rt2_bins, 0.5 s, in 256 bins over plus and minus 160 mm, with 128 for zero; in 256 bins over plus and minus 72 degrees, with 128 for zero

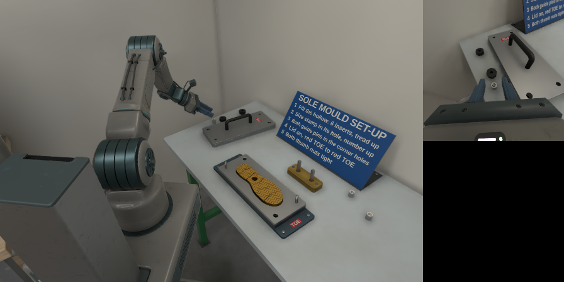R 710 -52 62, 22 -75 -62, -96 -29 0, 37. Base. Camera -366 -315 711, 78 20 -59, 18 -98 -9

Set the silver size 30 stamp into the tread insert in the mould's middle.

0 128 128 126 128 128 128 170 128 128 128
